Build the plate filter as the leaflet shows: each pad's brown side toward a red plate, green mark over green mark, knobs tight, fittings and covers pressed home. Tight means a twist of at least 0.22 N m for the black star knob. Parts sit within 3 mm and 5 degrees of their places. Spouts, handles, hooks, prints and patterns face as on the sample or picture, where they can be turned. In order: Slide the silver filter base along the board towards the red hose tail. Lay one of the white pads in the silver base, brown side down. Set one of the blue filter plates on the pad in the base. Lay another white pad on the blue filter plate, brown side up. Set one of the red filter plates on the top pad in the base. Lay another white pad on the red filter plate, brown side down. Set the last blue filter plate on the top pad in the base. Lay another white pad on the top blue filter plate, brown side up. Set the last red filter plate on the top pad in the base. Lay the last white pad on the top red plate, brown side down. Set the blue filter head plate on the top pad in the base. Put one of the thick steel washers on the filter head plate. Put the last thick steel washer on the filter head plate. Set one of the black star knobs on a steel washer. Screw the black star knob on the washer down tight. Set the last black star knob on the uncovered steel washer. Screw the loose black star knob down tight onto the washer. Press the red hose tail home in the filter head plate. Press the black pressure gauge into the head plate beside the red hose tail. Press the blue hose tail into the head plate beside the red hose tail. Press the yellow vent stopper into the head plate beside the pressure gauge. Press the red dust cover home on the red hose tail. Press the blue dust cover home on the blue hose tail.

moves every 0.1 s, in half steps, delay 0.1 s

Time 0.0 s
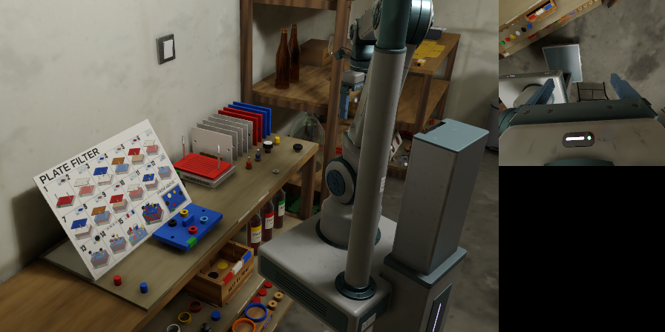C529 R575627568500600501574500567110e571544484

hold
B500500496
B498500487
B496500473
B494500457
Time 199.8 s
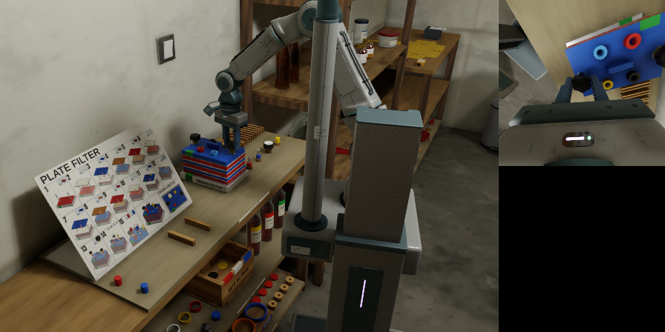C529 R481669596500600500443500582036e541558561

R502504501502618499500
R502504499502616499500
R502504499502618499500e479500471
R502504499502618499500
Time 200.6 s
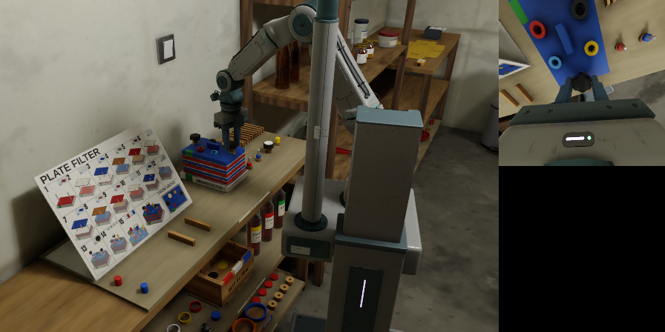C529 R481669596499600499583501556036e535558552

R502502501503618497500e474506468
R502502501503618497500
R502502501503616497500
R502502501501616496500
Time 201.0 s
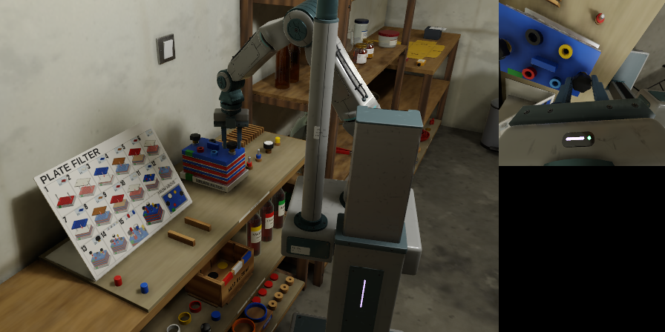C529 R481669596499600500598501479036e531559546

R502502501501616496500
R502502501501616496500
R502502501501616498500
R502500501501612498500e471514469
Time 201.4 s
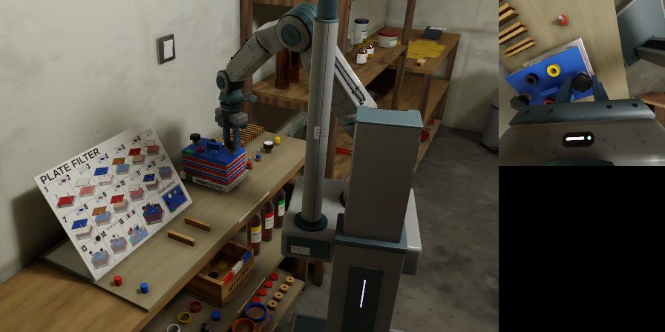C529 R481669596500600500553500416036e527561541

R502500501501598498500
R502500501501576498500
R502500501500544500500
R502500501501518498500
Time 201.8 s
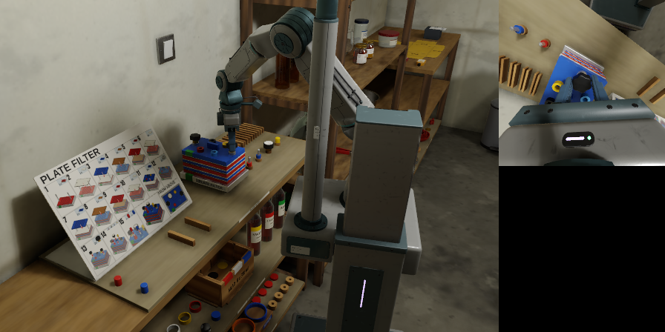C529 R481669596500600500503500400036e524563536

hold
hold
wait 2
R502500501500474500510
R502500501500444500500
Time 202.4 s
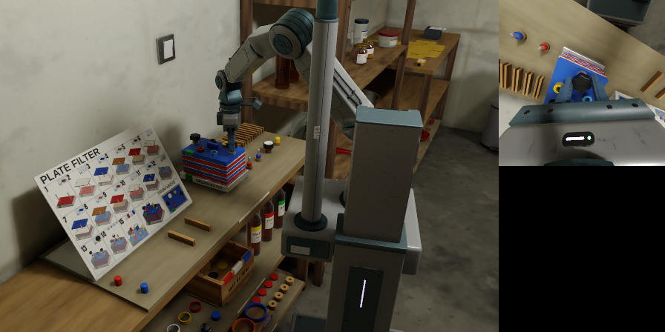C529 R481669596501600500502500400036e524563537

R502500501500414500500
R500500500498396499500
R498500499498388499500
R498500499498386499500e518494524
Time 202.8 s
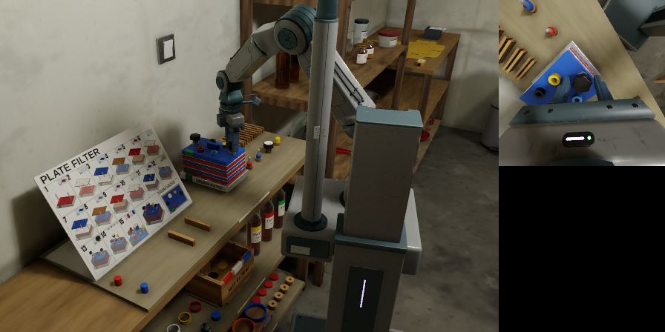C529 R481670596501600500559500419046e528561542

R499500498498384499500
R501500498498384499500
R502500501498384499500
R500500500498384499500
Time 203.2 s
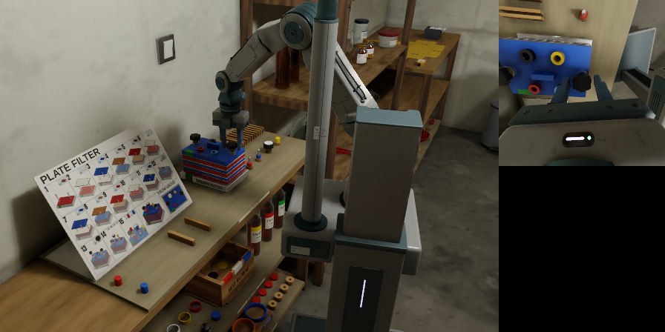C529 R481670596501600500599499485046e532559547

R500500500498384499500
R500500500498386499500e514496523
R500500500498386499500
R501500498498384499500
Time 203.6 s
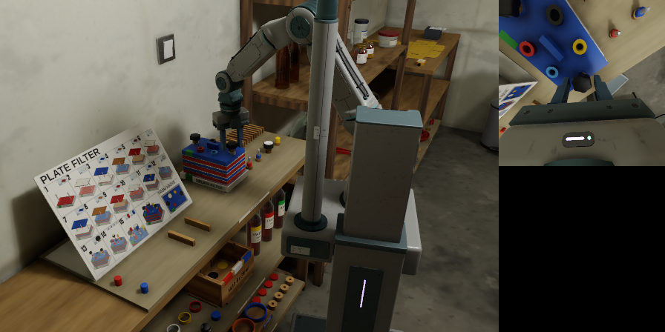C529 R481669596501600501580499560046e535558552

R502500501498384499500
R502500501498386499500
R500500500498386499500e513502520
R500500500498384499500
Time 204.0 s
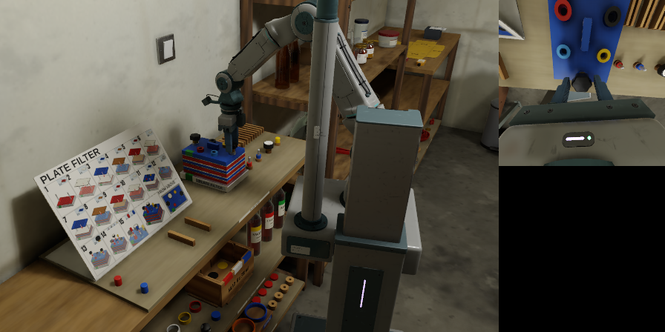C529 R481670596501600501514499599046e539558557

R500500500498384499500
R500500500498384501500
R500500500498386501500
R501500498498386499500
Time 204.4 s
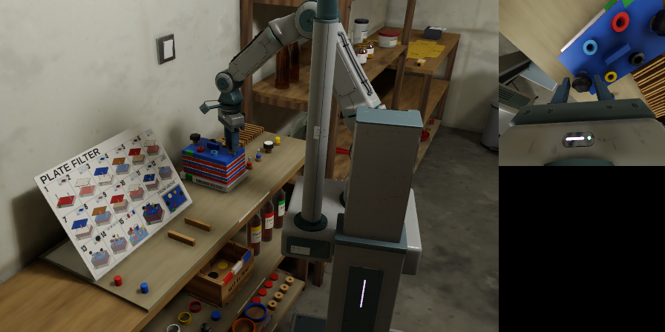C529 R481669596500600500438500579046e542559562

R501500498498384499500e513502520
R500500500498384499500
R500500500498384501500
R500500500498388501500
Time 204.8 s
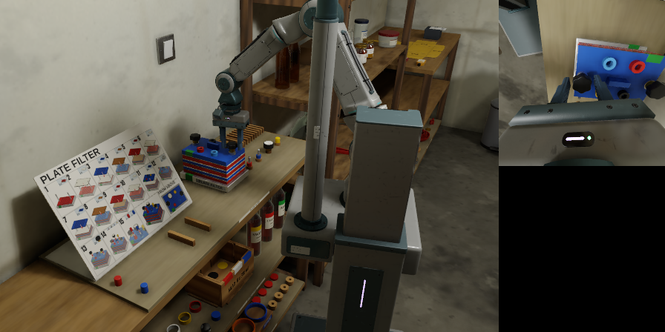C529 R481670596501600500401501511046e545559567

R502500501499404502500
R500500500500424500460
R501500498500456500460
R501500498500488500490
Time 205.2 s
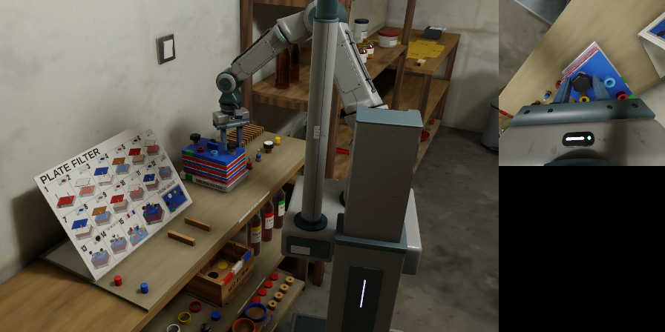C529 R481670596501600500412501452036e548560571

R499500498500526500490
R499500498500554500490
R501500498501584498500e482494474
R501500498501604498500
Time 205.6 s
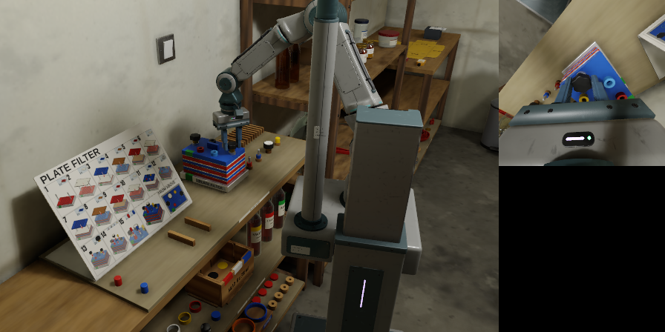C529 R481670596500600500404500471036e546560568

R501500498502614499500
R501500498502616499500
R501500498502616499500
R501500498502616499500
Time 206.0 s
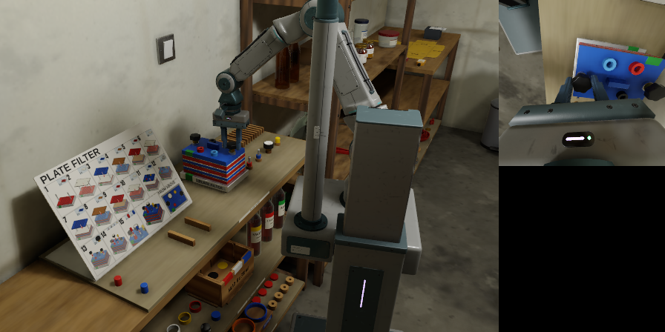C529 R481670596500600500411500546036e543559563

R501500498502616499500
R501498498502616501500
R501498498502616501500e482498470
R501498498502616499500
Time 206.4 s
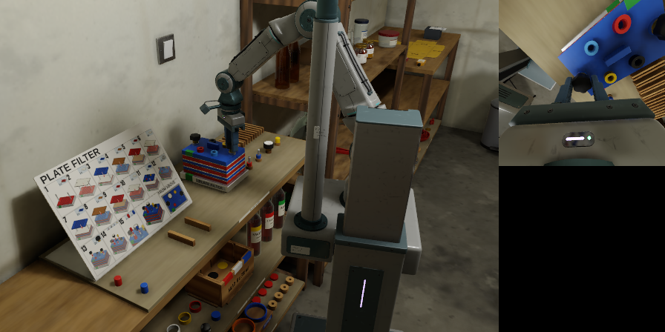C529 R481670596501600500470500595036e540558558

R502498499502616499500
R502498501502616499500
R502498501504616499500
R502498501504616499500
